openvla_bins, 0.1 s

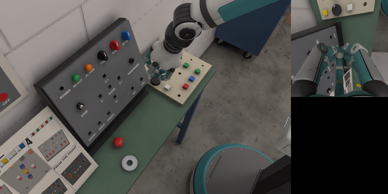R 38 -89 809, -26 39 88, -18 88 -44, 16, tips 0 -15 146, 15 -5 146, 10 13 146, -10 13 146, -15 -5 146. Base. Camera 831, 4 -56 -83

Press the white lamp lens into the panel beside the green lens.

117 133 114 136 119 135 3 128 128 128 128 128 128 128 128 128 128 128 128 128 128 128 128 128 128
